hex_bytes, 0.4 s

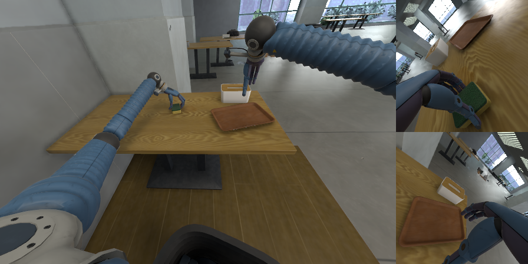R 211 265 600, 0 100 0, 39 0 92, 116, tips 15 -27 139, 23 111 142, 6 111 142, -11 111 137. L -197 501 860, 0 100 0, -98 0 -18, 72, tips 15 2 142, 23 -85 142, 6 -86 142, -11 -86 138. Camera 532, -4 66 75, 100 6 0

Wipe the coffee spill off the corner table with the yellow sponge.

8028008008008007FF0008008008008008008008008008008008008008067FE6558008007FF2A68038C17F38007567FD800764802800761800
